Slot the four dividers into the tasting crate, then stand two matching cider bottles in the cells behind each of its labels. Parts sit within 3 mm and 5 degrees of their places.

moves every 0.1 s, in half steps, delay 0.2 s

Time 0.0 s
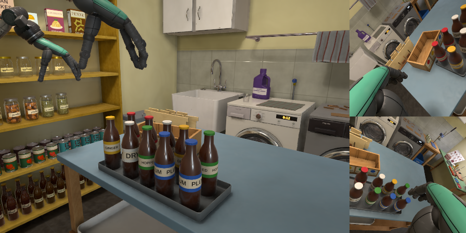C514 R467503375500600500589500546096t515488623i521606624m504606625r487607622l472604602e455473280 L401520455499600499412499453096t515512623i521394624m504394625r487393622l472396602e309517450

hold
B502502497
B509506490
B518512480
B527518471
L508506510 B533522465
B537525460
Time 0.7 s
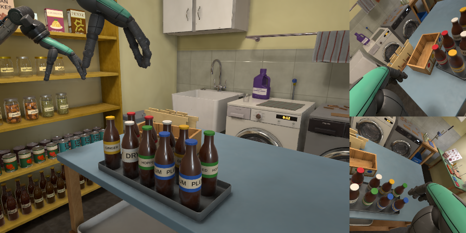C514 R474502375500600501591499540096t515488623i521606624m504606625r487607622l472604602e456473282 L413519460500600500409500459096t515512623i521394624m504394625r487393622l472396602e318517459

B539526458
B538525458
B534522463
B528519469
B521514477
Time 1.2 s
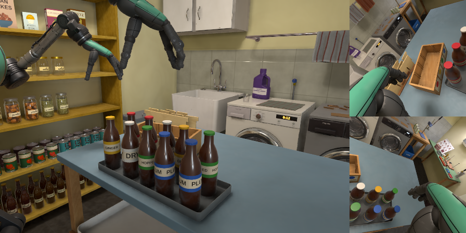C514 R490503379500600500596500528096t515488623i521606624m504606625r487607622l472604602e460473288 L441520471499600499404499471096t515512623i521394624m504394625r487393622l472396602e349517483

B512508486
hold
hold
hold
hold
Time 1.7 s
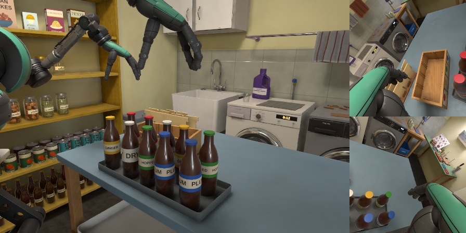C514 R495503379500600500597500524096t515488623i521606624m504606625r487607622l472604602e461473289 L450520473499600500403499476096t515512623i521394624m504394625r487393622l472396602e359517489

hold
hold
hold
hold
hold
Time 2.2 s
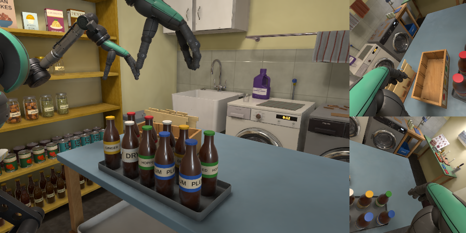C514 R495503379500600500597500524096t515488623i521606624m504606625r487607622l472604602e461473289 L450520473499600500403499476096t515512623i521394624m504394625r487393622l472396602e359517489

hold
hold
Lr500501500
Li501500500m501500500r500518501l500505503
Li502500500r501547490l503533506
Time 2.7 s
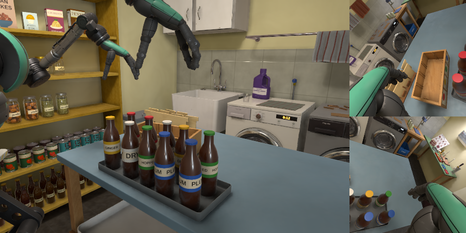C514 R495503379500600500597500524096t515488623i521606624m504606625r487607622l472604602e461473289 L450520473499600500403499476096t515512623i521394624m504394625r487393622l472396602e359517489

Lm502500500r502563461l507560489
Li502500500r502546449l507559461
Lr501520456l503532454
Lr501503479l501507467
Ll501499490
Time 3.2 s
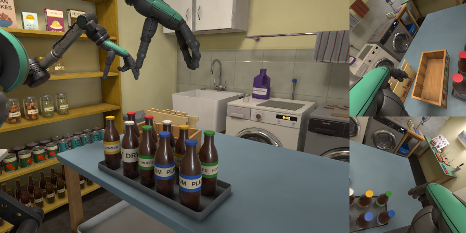C514 R495503379500600500597500524096t515488623i521606624m504606625r487607622l472604602e461473289 L450520473499600500403499476096t515512623i524395624m506394625r489459571l478462567e359517489

Lr500500498l501500498
Lr500500498l500500498e509512499
Ll500500498e518526498
Le525536496
L499500502l500500499e533540493
